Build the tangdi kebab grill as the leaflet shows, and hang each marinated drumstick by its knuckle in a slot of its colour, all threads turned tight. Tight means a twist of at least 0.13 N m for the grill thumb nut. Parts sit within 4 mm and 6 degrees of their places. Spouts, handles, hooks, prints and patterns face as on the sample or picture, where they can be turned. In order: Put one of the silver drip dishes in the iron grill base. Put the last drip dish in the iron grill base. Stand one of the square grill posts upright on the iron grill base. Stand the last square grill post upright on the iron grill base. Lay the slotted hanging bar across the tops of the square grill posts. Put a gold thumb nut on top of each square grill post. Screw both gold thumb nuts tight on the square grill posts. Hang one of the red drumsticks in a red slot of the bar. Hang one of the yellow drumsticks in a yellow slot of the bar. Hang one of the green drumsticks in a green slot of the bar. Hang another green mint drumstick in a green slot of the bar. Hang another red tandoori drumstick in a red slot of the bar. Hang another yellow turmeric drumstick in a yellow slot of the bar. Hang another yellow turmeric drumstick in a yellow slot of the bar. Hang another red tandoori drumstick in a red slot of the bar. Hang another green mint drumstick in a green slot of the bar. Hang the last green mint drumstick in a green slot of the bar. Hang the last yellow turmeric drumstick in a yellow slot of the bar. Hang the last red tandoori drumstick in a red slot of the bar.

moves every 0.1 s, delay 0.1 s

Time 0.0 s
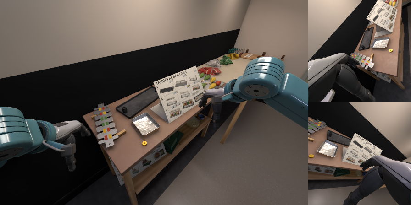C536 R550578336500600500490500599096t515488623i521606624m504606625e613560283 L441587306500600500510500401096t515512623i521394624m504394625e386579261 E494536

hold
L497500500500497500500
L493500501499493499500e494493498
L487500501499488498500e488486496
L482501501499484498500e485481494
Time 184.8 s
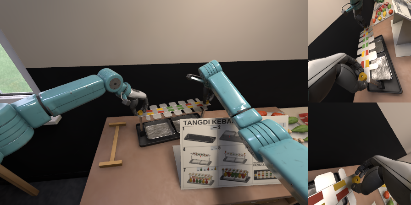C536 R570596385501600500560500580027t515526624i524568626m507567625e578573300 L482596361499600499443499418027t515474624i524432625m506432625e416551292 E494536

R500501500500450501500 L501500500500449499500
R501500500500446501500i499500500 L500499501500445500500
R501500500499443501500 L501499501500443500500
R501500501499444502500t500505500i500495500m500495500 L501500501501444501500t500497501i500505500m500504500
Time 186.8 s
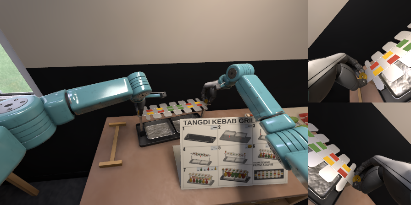C536 R571596384500600499493501600015t514532624i524561625m506562625e589573296 L482596361499600499512500401015t515469624i525438626m505439625e425548295 E494536

R499499500501556499500 L500500500500557499500
R499499500500552499500 L500499500500553499500e480501494
R500499501500549500500 L500499500500548499500
R500499500500546500500t502513496i499494498m500494497 L500499501500545499500t501487496i498507498m500506498
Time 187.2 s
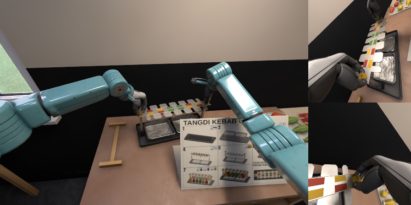C536 R570596385500600500563501577015t514532624i524561625m506562625e578572300 L482596361500600499440499420015t515469624i525438626m505439625e416549292 E494536

R500499500500543499500t501500500i500500501m500499500 L500499500501543500500t500500499i500501500m500501500
R500499500500541499500t500499500i500501500m500501500 L500500500501542500500t500501500i500499500m500499500
R500499500500531499500t500499500i500502500m500502500 L500500500500531500500t500501500i500498500m500498500
R499500499500516500500t500499499i500502499 L501500500500517500500t500501500i500498500m500498500
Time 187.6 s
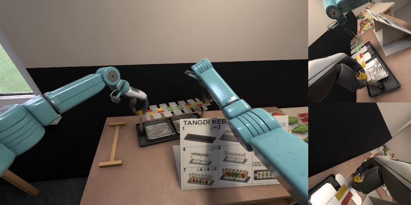C536 R570596385500600500595500532019t514529624i525563625m506564625e563561306 L482596362500600499407500463019t516471624i525437626m505438625e424552294 E494536

R500500500500495500500t500498500i500503500m500503500 L500500500500496501500t500502500i500497500m500497500
R500500500500476500500t500497500i500503500m500503500 L500500500500476500500t499504500i500496500m500495500e479497496
R501501500500465500500 L500500500501465500500m501496500
R500500499500460500500 L500500499501461500500t500502500
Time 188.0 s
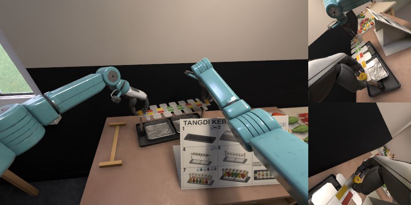C536 R570596385500600500584500554025t513527624i525566625m506567625e570568304 L482596362500600500419499442027t515474624i524433626m506433625e418551293 E494536

R500500500500457501500t501499500i499501500 L501500499500458500500e490496497
R501500500500455501500 L501500500500455499500e501506500
R501501500500451501500i499501500e535506486 L501500501500450499500
R500501500499447501500 L500499501500446500500
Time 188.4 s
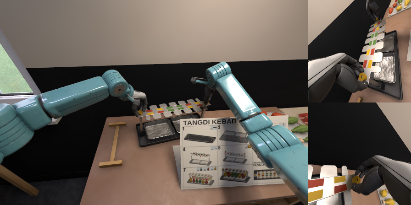C536 R570596385500600500534500594026t514526624i524567625m506567625e584574297 L482597362500600499469499405028t515475624i524432626m506433625e418551293 E494536

R500500500500444501500 L500499501500443500500
R500500500500444501500t501502500i500498500m501497500 L500500501500443500500t500497500i499505500m500503500
R501499501500447501500t501504500i500496500m501495500 L500500500500446501500t500495500i499507500m500505500
R500500501500451501500i500496500 L500500499500450501500t500495500i499507499m500505500e552495503
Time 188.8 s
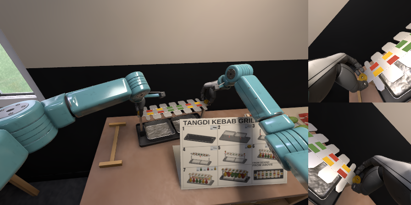C536 R570596385501600499458501591023t515528624i524566625m507565625e590570297 L482596362500600500546499411023t515473624i524436626m506435625e434551296 E494536

R500500500500463501500t500503500i500496500m500495500 L500500499500463501500t499500500i500507499m500505500e542490501
R499499500500481501500t500498500i500496500m499500500 L500500500500481501500t500499500i500502500m500501500
Rt500504499i500498499m499498499 Lt501490497i499505499m500504498
R500500500t501515496i499495498m499494497 Lt503478493i498508497m500508496
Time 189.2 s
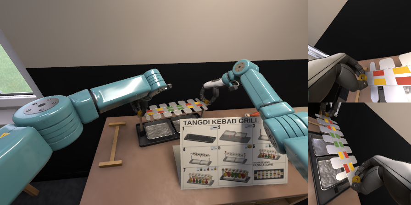C536 R570596385500600499430500571020t515527624i524562625m506563625e587562301 L482596362500600500573500432019t514472624i524439626m506438625e446548296 E494536

Rt502524493i498492497m500490496 L500500499t504473490i498512495m499511494
Rt501517495i499493498m500492497 Lm499511495
Rt501516495i499492498m500492497 Li498513495m499512495
R500500500500503499500i499491498m500491497 L500499500500503500500
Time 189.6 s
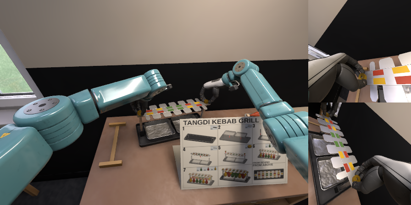C536 R570596385500600499430500572016t515531624i524563625m506562625e587562301 L482596361500600500573500432015t515469624i524440625m506438625e445548296 E494536

R500500500500519499500t501517494i498491497 L500499501500519499500
R500500500500538499500i498490497m500491496e517524484 L499500501500538499500
R500500499500550500500t502519494m499490496 L499500500500549500500e448499497
R499500499501554500500t503522493i498490497m499489495 L499500499500554500500
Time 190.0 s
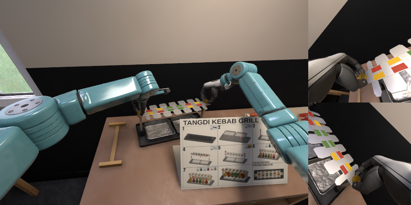C536 R571596385501600499468501595016t515531624i524562625m507561625e591570296 L482596362500600500536500407015t516469624i524440625m506439625e431548296 E494536

R499500500501556500500t503524491i498489496m499488494 L500500500499557500500
R499500501500557500500 L499500500499557499500
R500500501500554500500 L499500500500554499500e475501493
R500499501500549500500 L499499500500549499500
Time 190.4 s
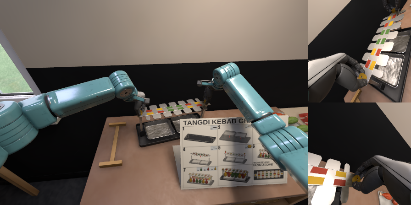C536 R570596385500600499545501589016t515531624i523562625m506561625e584572298 L482596361499600499459499409015t516469624i524440625m506439625e417550293 E494536

R500499500500546500500t502515495i499493498m500492497 L500499501500546499500t501484495i498509497m500507497
R500499500500544499500t500504499i500498499m500498499 L500499501500543499500t500496499i500502499m500502499
R500499500500542499500t500499500i500501500m500501500 L500499501500542499500t500501500i500499500m500499500
R499499500500534499500t500499500i500502500m500502500 L500499500500535500500t500501500i500499500m500499500
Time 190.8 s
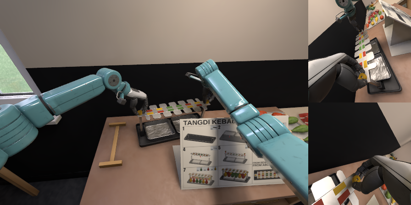C536 R571596385500600500592500539019t514529624i524563625m506563625e568565305 L482596362500600499410500456019t516471624i525438625m506438625e420552293 E494536

R499500499500521500500t501499500i500502500m500502500 L501499499501522500500t500501500i500498500m500498500
R499500499500503500500t501498500i500503500m500502500 L501499499501503500500t499502500i500498500m500497500
R500500500500482500500t501497500m500502500e517523493 L500500500500482500500t499503500i500497500m500496500e483496496
R501501500500466500500t500498500 L499501500500467500500
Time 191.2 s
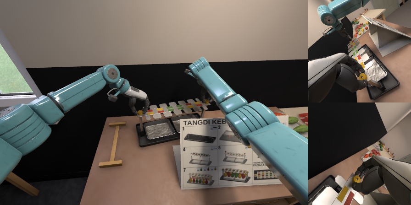C536 R570596385500600500592500538023t515527624i524566625m506565626e565563306 L482596362500600500410500457023t516473624i525436625m506435625e422552294 E494536

R502501499500459500500m500502500 L500500499500460500500t500501500i500496500
R501500499500457500500i500501500 L501499499500457500500i499497500e488495496
R500500500500456501500m500502500 L501500500500455500500t499500500m501499500e500506499
R500500501499452501500i500501500 L501500500500451500500
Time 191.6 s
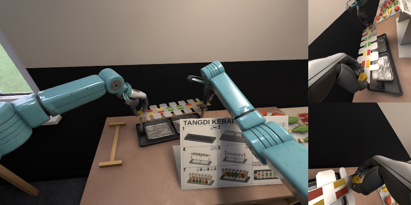C536 R570596385500600500554500584026t515526624i524567625m506567626e580574299 L482596361499600500450499414027t516474624i524432626m506433625e416551292 E494536

R500501500499448501500 L500500501500447500500
R500500500500444501500i500501500 L500499501501444500500
R500500500500443501500t500501500i500499500m500498499 L500500500501443500500t500499500i500502500m500501500
R501499501500446501500t500504500i500496500m500494499 L500500500500445500500t500495500i500506500m500505500
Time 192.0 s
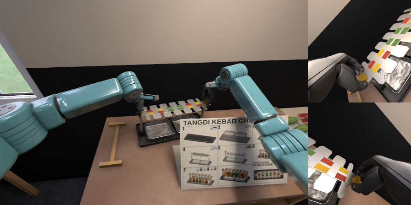C536 R570596385501600499479501598026t515526624i524567625m506568625e589573296 L482596362500600500525500403027t515474624i524432626m507432625e428551295 E494536

R500500501500450502500m500495500 L500501500500449500500e552496504
R500500500500460501500t500504500i500496500m500496500 L500501499499459501500i500506500m500505500e546489501
R499499500500477500500t500499500i500498500m500496500 L500500499500477501500t500501500i500506500m500505500
R499500500500492500500t500501500i500499500m500499500 Lt501497499i500502499m500501499
